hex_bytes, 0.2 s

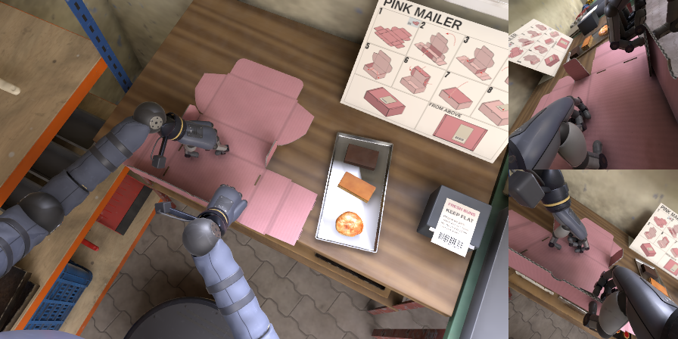R -135 934 276, -12 99 7, 45 0 89, 3, tips 17 32 104, 20 54 101, 6 45 70, -10 40 62, -21 39 56. L -185 983 441, -2 100 1, -100 -2 -4, 27, tips 18 -17 106, 16 -75 106, 6 -43 75, -10 -40 66, -21 -39 60. Base. Camera 981, -5 93 37, 100 6 0

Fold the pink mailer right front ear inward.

80180680180A80281AFFF8028187FC8047ED80B7FF80F7F18017FF7EA7F88017ED800800800800800800A1880080080080A80C800800800800800800800800800800800800800
